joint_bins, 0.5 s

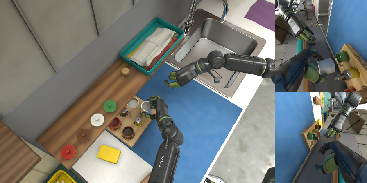R joints 85 57 -82 86 113 -39 -93, 632 -244 175, 75 3 -66, -4 100 0, 43, tips 15 18 125, 24 75 125, 6 76 125, -10 40 66, -21 39 60. L joints 88 18 -93 89 32 -42 2, 632 -57 162, 80 12 -58, -19 98 -6, 45, tips 15 -16 124, 24 -76 125, 6 -77 125, -10 -43 56, -22 -42 51. Torso joints 475. Base. Camera 427 283 1038, 29 -38 -88, -79 -61 0

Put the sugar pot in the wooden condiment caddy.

128 128 128 128 128 128 128 114 128 128 128 128 128 128 128 128 128 128 128 128 128 128 128 121 94 118 63 136 161 116 81 128 128 128 128 128 128 128 128 128 128 128 128 128 128 128 129 128 128 128
